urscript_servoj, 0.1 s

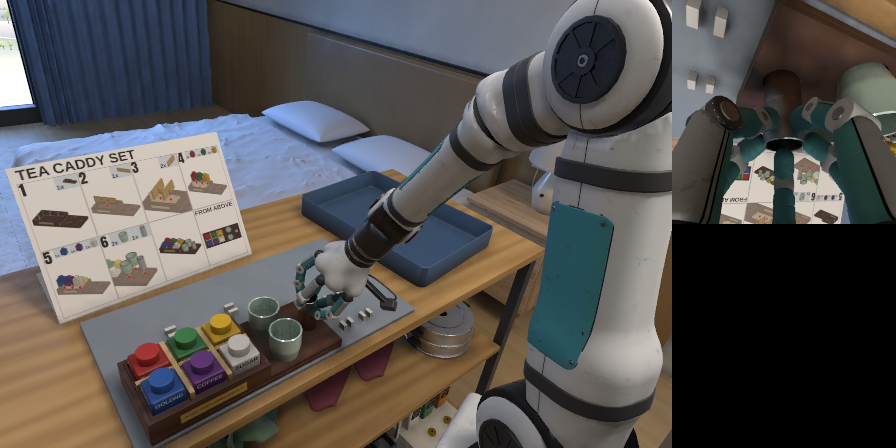R joints 32 5 137 55 27 -125, 483 -155 94, 50 12 -86, 58 69 44, 29, tips 0 -20 146, 20 -5 146, 15 19 147, -14 19 146, -22 -7 146. Torso joints 605. Camera 89 378 651, 48 -72 -51, -80 -59 8
servoj([0.5588, 0.0793, 2.3847, 0.9623, 0.4676, -2.1898])
rq_move(208)
set_thumb([0.000, -0.020, 0.146])
set_index([0.020, -0.005, 0.146])
set_middle([0.015, 0.019, 0.147])
set_ring([-0.014, 0.019, 0.146])
set_little([-0.022, -0.007, 0.146])
set_torso([0.605])

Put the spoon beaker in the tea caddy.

servoj([0.5586, 0.0808, 2.3845, 0.9644, 0.4670, -2.1920])
set_thumb([0.000, -0.021, 0.146])
set_index([0.021, -0.005, 0.146])
set_middle([0.014, 0.020, 0.147])
set_ring([-0.014, 0.020, 0.146])
set_little([-0.023, -0.007, 0.146])
